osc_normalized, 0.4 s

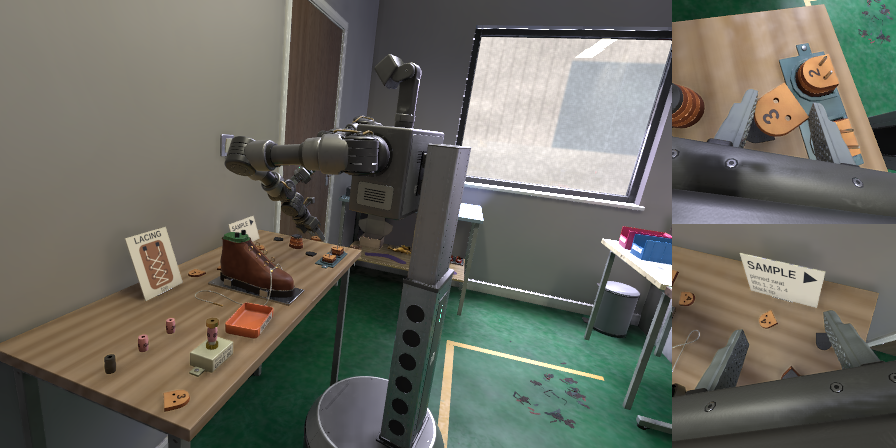R 577 -71 257, 51 43 -74, 64 -76 0, 76. L 386 -59 89, -18 -67 -72, -97 26 0, 52. Base. Camera -401 1191 544, 47 -84 -26, -85 -51 9

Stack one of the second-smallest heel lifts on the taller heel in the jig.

[0.000, 0.000, 0.000, 0.000, 0.000, 0.000, -0.39, -0.170, -0.193, -0.011, -0.001, 0.001, -0.386, 0.21, 0.000, 0.000, 0.000]
